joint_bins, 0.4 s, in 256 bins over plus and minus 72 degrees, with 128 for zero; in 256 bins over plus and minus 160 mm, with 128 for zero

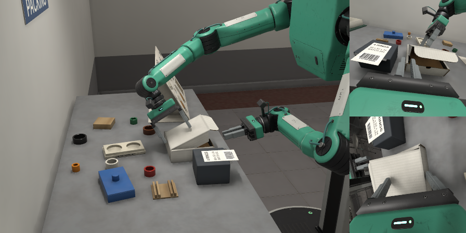R joints 73 9 -97 47 120 -82 -52, 636 -2 882, -48 37 -80, 86 0 -51, 100. L joints 32 33 -94 119 -47 -90 94, 465 83 896, 98 0 -22, 0 -100 -1, 16. Torso joints 725. Base. Camera 841 1317 1494, -14 -92 -38, -99 16 -2

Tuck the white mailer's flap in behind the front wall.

128 128 128 128 128 128 128 231 135 119 150 146 191 110 104 80 128 128 128 128
